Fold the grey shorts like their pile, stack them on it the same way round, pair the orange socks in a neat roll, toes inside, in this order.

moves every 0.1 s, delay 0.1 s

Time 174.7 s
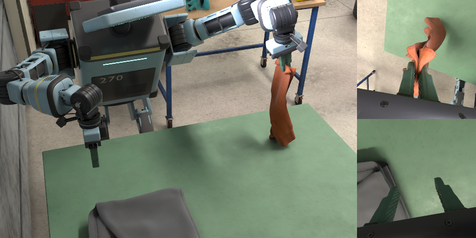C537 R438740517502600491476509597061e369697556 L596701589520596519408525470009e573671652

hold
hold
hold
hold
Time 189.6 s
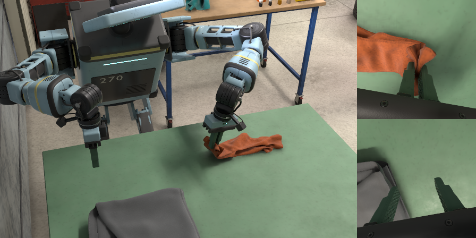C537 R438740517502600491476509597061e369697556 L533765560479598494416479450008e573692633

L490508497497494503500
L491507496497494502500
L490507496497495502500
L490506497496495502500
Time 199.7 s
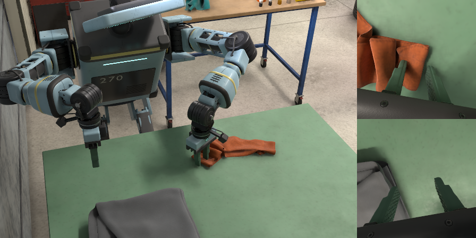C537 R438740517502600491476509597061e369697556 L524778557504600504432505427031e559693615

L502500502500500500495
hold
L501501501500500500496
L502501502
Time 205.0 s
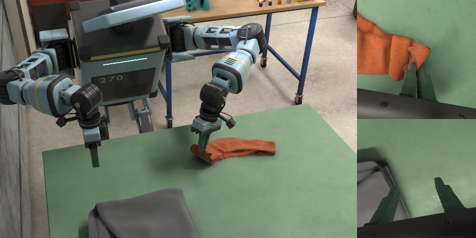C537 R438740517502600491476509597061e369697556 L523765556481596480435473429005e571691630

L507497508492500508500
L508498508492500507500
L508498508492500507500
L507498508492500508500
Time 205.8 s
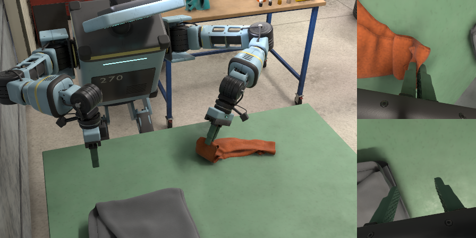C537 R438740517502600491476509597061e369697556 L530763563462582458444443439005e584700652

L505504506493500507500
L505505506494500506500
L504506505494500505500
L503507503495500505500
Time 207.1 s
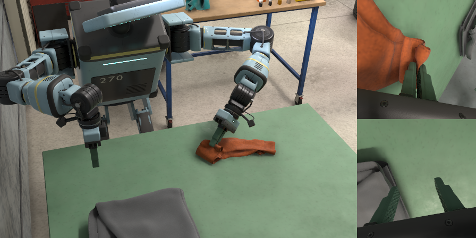C537 R438740517502600491476509597061e369697556 L533769567449566445455425452005e587711667

L503503503
L504504504499500501500
L504504504
L504504504500500500500
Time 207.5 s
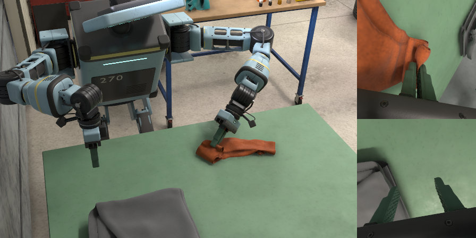C537 R438740517502600491476509597061e369697556 L535770568448565444456424452005e587712668

L503504504
hold
hold
hold
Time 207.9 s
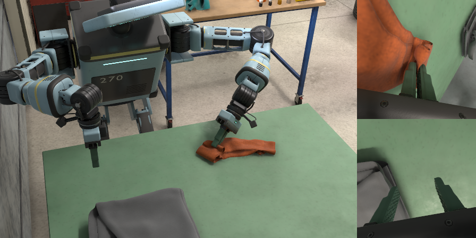C537 R438740517502600491476509597061e369697556 L536771570449565445455424452005e588712670

L499499498500500500510
L498497497
L498497498
L498497499500500500508
hold
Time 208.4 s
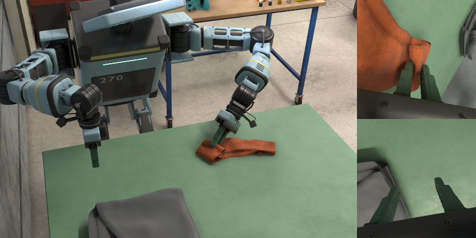C537 R438740517502600491476509597061e369697556 L535771569449565445455424452015e587712669

L500498500
L502498502501500500500
L504498504501500499500
L506499506
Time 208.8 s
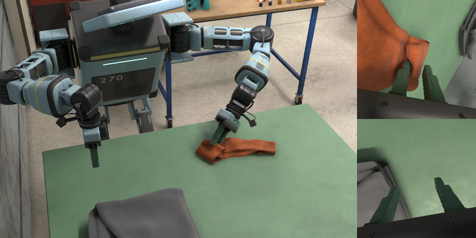C537 R438740517502600491476509597061e369697556 L535770569449566445455425452023e588712669

L507499508501500499500
L508499509
L509499509501500499500
L508499509502500499500
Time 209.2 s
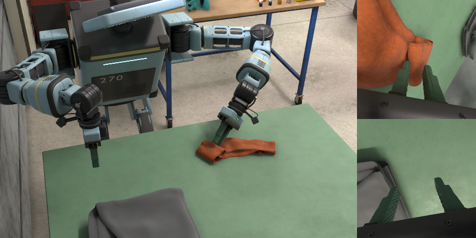C537 R438740517502600491476509597061e369697556 L538769572450567446454426451023e588712673

L507498507502500498503
L505496505502500498500
L504495503502500498500
L503493503503500497500
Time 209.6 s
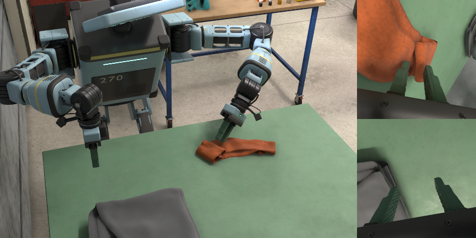C537 R438740517502600491476509597061e369697556 L541768575451570448452429449026e588712677

Re501500500 L502491503504500497505e500492499
L502489502504500497500
L501489502503500496500
L501494501502500497500
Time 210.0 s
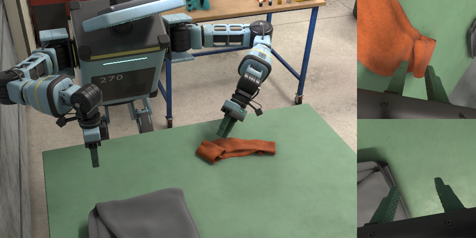C537 R438740517502600491476509597061e369697556 L542764576454574451450433445031e588709676

L500497500
hold
hold
L496499497504500497503
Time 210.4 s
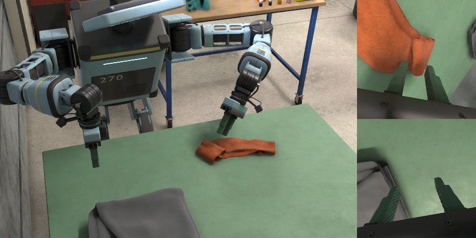C537 R438740517502600491476509597061e369697556 L543762577456577453448436444031e588708676

L493497494508501493505
L492497493509501491500
L492498493509501491500
L492498493509501491500
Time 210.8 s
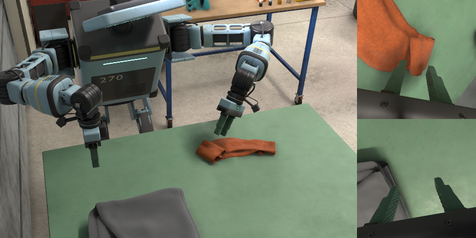C537 R438740517502600491476509597061e369697556 L540761575463584460442446439036e587705668

L492499493509500491505
L491500493509500491500e491482470
L491501492509500491500e489482469
L492501492509500491500
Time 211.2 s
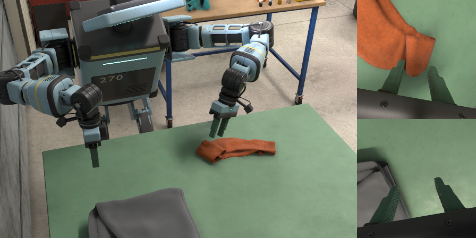C537 R438740517502600491476509597061e369697556 L536761572474593473436463433041e584699655

L492502492509500491500
L492503492509500492500
L492505492508500492503
L492506492508500491500
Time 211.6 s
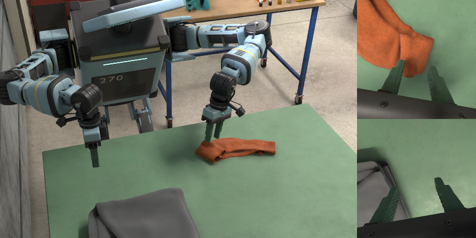C537 R438740517502600491476509597061e369697556 L533762568487598487432481429041e578693641

L492507491509500491505
L491508491509500492500
L492509492507500493500
L495505495504500495500
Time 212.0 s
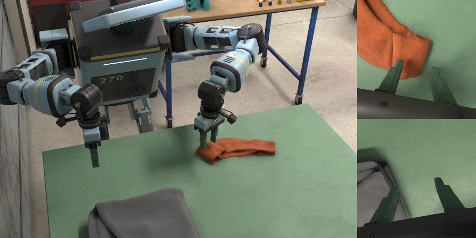C537 R438740517502600491476509597061e369697556 L529765564499600500430499428046e570691628

hold
hold
L501500500
hold
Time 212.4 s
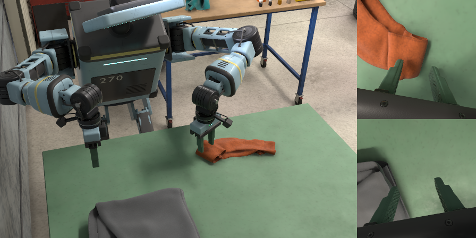C537 R438740517502600491476509597061e369697556 L528767563504600504430505428046e566691624

hold
L500503500
L500507500
L500509500
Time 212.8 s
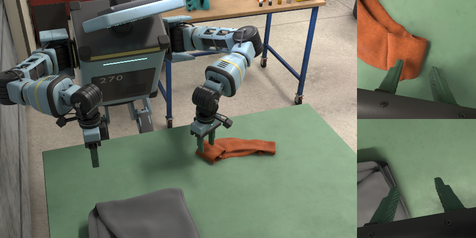C537 R438740517502600491476509597061e369697556 L528767563504600503430505428046e566691624

L500510499501500500500
L499511499
L499512500
L500512500500500499500e497501496
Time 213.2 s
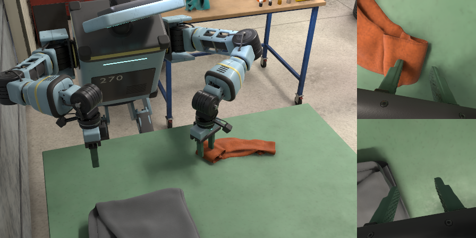C537 R438740517502600491476509597061e369697556 L527772563504600504430506428046e566693622

L500510500
L500508499
L500508500
L500505500
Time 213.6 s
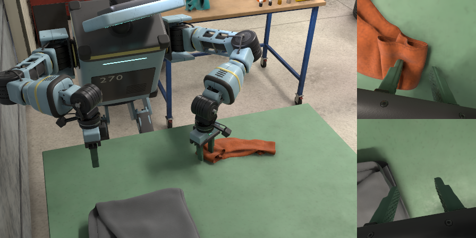C537 R438740517502600491476509597061e369697556 L527776563505600504430506428046e565695621

L500503500501500500500
hold
hold
L501503501499500500495
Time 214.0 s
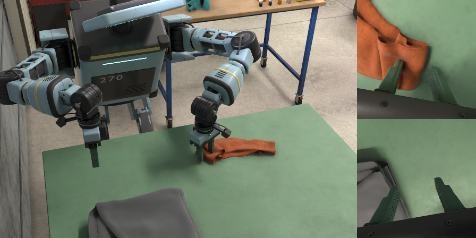C537 R438740517502600491476509597061e369697556 L527777563505600505431507428046e565695620

L501503502
L502503502500500501493
L502503502500500501493
L502503502500500501494
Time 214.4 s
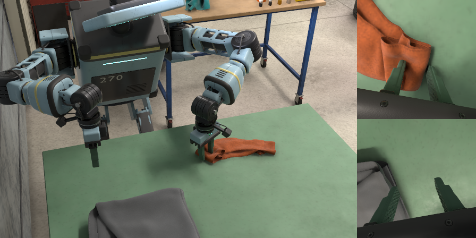C537 R438740517502600491476509597061e369697556 L528777563505600505431507428034e565695621

L502503502500500500493
L501503502500500500494
L501503502499500501493
L502503502
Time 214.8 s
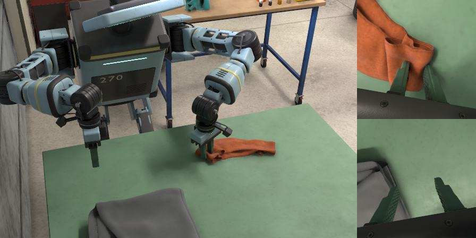C537 R438740517502600491476509597061e369697556 L529776564505600505431508428021e566695621

L502503502500500500494
L502503502
L502504502500500501494
L503504503
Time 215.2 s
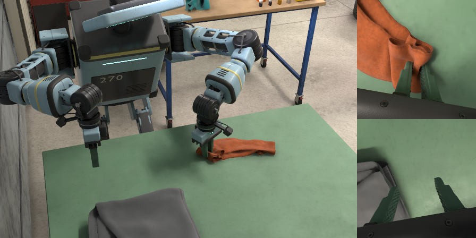C537 R438740517502600491476509597061e369697556 L529776565505600505431507428011e567695622

L503503503500500500497
L503504503
L502504502500500500497
hold
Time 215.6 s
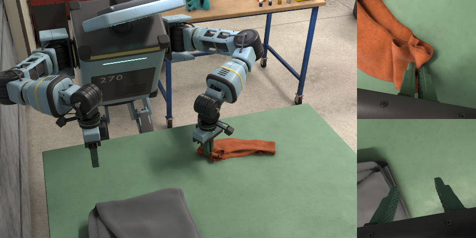C537 R438740517502600491476509597061e369697556 L530776566505600505431507428006e568695624

hold
hold
L502499502497501503500
L502495502495503506504
L503493502494504507500
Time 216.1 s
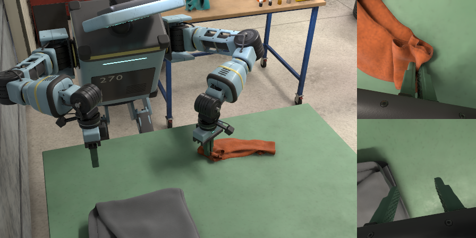C537 R438740517502600491476509597061e369697556 L530776566503600503430504429006e569695625

L503491502494505507500
L503491502494505507500
L503491503494505507500
L504491503494506507500
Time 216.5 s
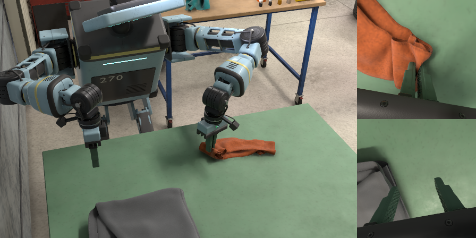C537 R438740517502600491476509597061e369697556 L532772567493600494425491434006e575696633

L506491503494507507500
L507492504495508507500
L507492504495509508500
L508493504495509508500
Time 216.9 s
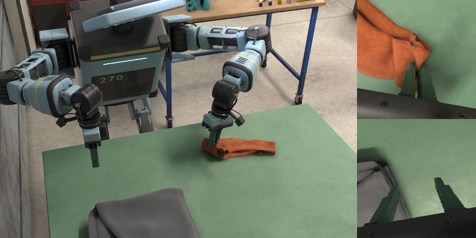C537 R438740517502600491476509597061e369697556 L534768568482597487421477443006e580698642

L508494504495509508500
L508496505496510509500
L509497504496510509500
L509498504496510509500e504507513
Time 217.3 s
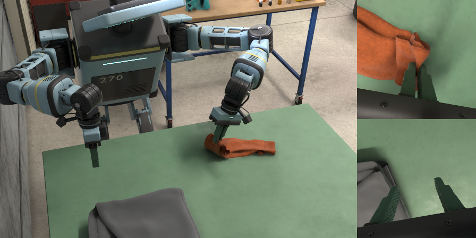C537 R438740517502600491476509597061e369697556 L538766570467593483417463457006e583702650

L508497505496510509500e504506511
L506498503497506506500e502504507
L502500501499502502500
L500501500
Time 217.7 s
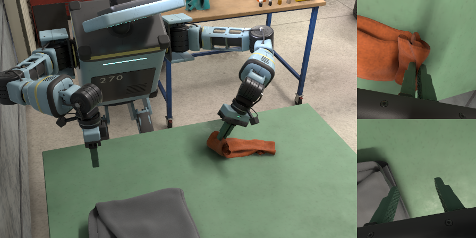C537 R438740517502600491476509597061e369697556 L541764572454587483418451470006e585705655

hold
hold
hold
L504500502499505503500
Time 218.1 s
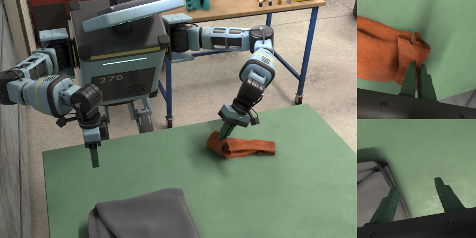C537 R438740517502600491476509597061e369697556 L541765572454587483418451470006e585705655

L508500504498510507500
L509501504498511508500
L509501503499510508500
L509501503499509507500
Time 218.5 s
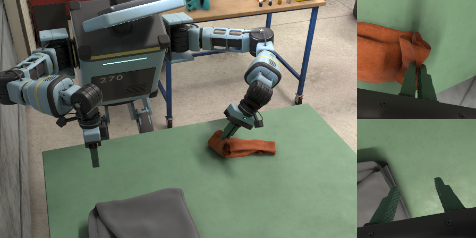C537 R438740517502600491476509597061e369697556 L545765573444582488420443482006e585707656

L508502503498509507500
L508503503499508507500
L508503502500508506500
L508504501500508506500
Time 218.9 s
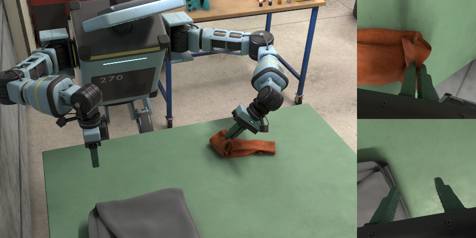C537 R438740517502600491476509597061e369697556 L548766575435575494425434493006e585710654

L508505501500507506500
L508505501500506506500
L506505501500506505500
L505506500500506505500
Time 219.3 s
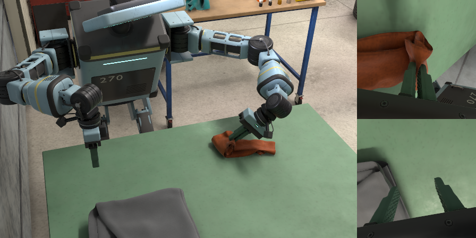C537 R438740517502600491476509597061e369697556 L552768575428569501431428501006e584713650

L503505500500505504500
L502503500
L500501500500500501500
L500500500
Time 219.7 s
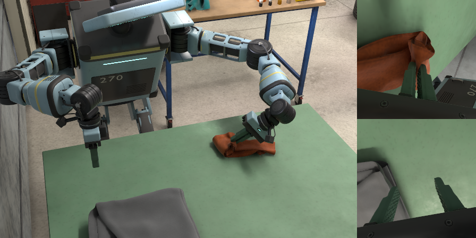C537 R438740517502600491476509597061e369697556 L553770575425566505434425505005e583715646

hold
hold
L502502500
L505503500
L506504500
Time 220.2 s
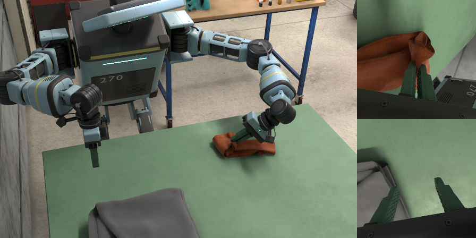C537 R438740517502600491476509597061e369697556 L553770575424565505435424504005e582716646

L505503499
hold
L501501500
hold
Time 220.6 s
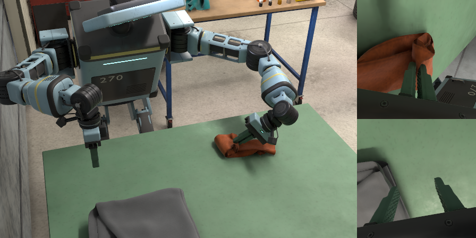C537 R438740517502600491476509597061e369697556 L555771575424565505435424504005e582716646

hold
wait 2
L498499500500501500510
L496497500
L496497500
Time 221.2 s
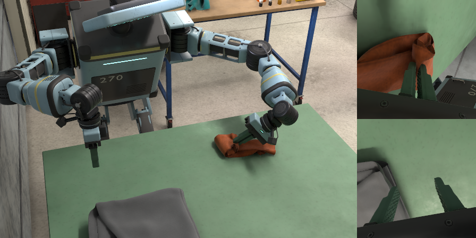C537 R438740517502600491476509597061e369697556 L555771575424565506435424505010e582716645

L498497500500499499507
L499497500e501494501
L500497500
L502498500
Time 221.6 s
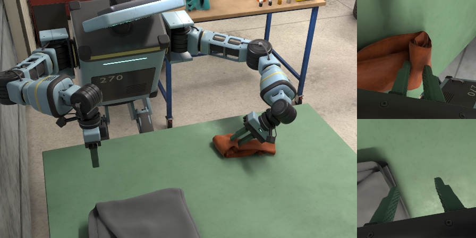C537 R438740517502600491476509597061e369697556 L554770575425566505434425504022e582715646

L504499500500501499500
L507499499
L510498499500500499500
L512499499
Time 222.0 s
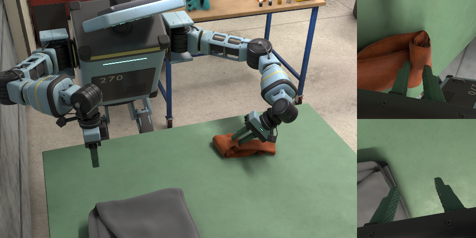C537 R438740517502600491476509597061e369697556 L556769575426567506434425505022e582714645

L511499499500500498500
L509499499500500497500
L508497499499500497503
L506496500499500497500
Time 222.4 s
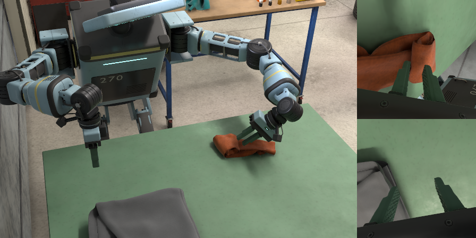C537 R438740517502600491476509597061e369697556 L560768574428569506431427505022e582714645

L505495501500499497503
L504493501500499495500
L503490501500498494504
L502488501500498493500
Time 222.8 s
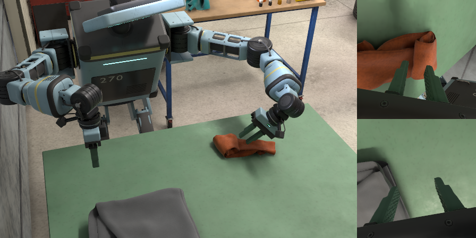C537 R438740517502600491476509597061e369697556 L563766575431573504427431505029e582712646

L503489500499498493500
L502493500
L500498500500500499500
L500500500
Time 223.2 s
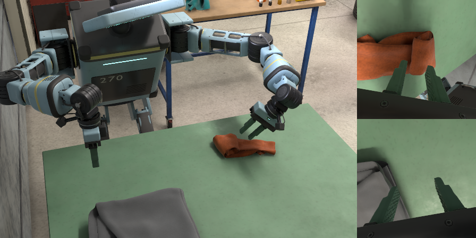C537 R438740517502600491476509597061e369697556 L564762575438578502422438503033e583709649

hold
L499500500500499499505
L496498500500498494500
L492496500500497489507
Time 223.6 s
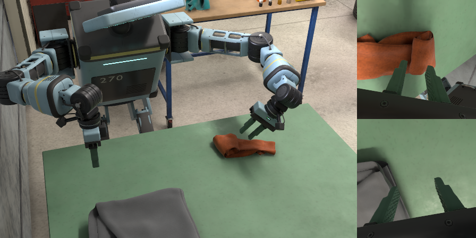C537 R438740517502600491476509597061e369697556 L564762575439579502421439503036e583709649

L490496500500497487500e502486506
L490497500500497487506
L490498500500497487500
L490499500500497487506
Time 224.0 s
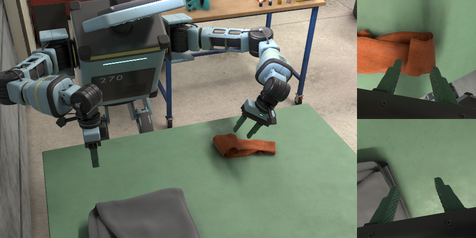C537 R438740517502600491476509597061e369697556 L560760575454589500411454499049e584704652

L490500500500497487500
L489500500500498487503
L489501499500498487500
L489502499501498487504
